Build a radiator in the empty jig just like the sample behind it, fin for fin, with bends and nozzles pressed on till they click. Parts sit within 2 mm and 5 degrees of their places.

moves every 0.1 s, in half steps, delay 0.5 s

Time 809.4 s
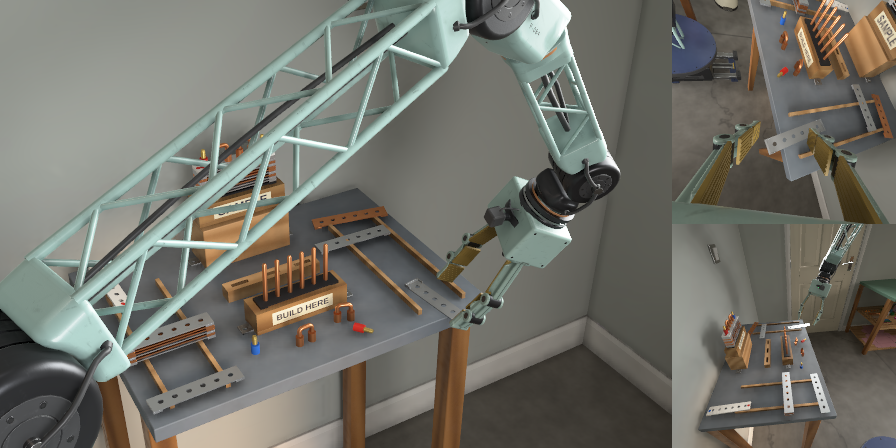C532 R553733567444580522494470595079e547578495

R530526470512538557500
R528532473512540557500
R524540482511540555500
R517546492510538551500
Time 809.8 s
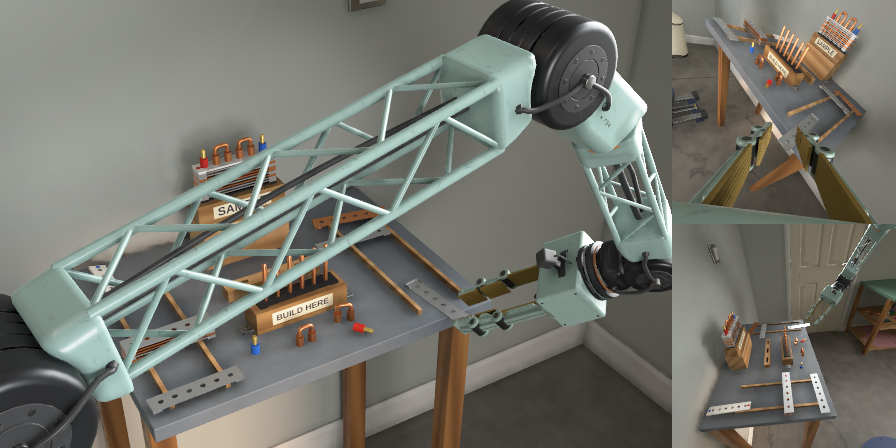C532 R559736560427552544532470590048e564600481

R503542505509530539500
R493526512509522527500
R482512521
R481506523
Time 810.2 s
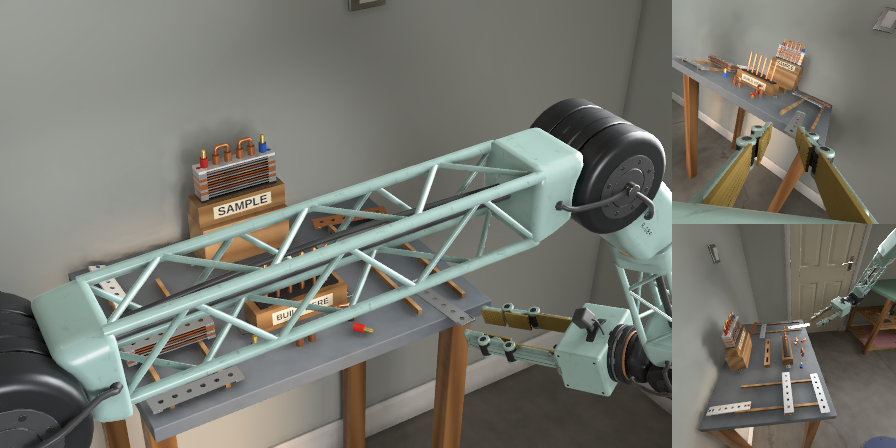C532 R565741554428521566564485575048e574625469

R484500518
R492502510
hold
hold
